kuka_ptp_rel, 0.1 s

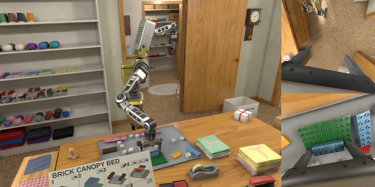R joints -47 43 51 76 -118 78 26, 84 -653 34, 0 0 -100, -96 -29 0, 105. L joints -14 138 35 80 136 -106 19, 385 337 568, 0 0 -100, 0 100 0, 110. Torso joints 468. Base. Camera 48 -1600 795, -1 94 -35, 100 -1 -4

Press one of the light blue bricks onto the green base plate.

R: PTP_REL {A1 -0.67, A2 0.08, A3 0.86, A4 0.82, A5 0.28, A6 0.71, A7 0.30}
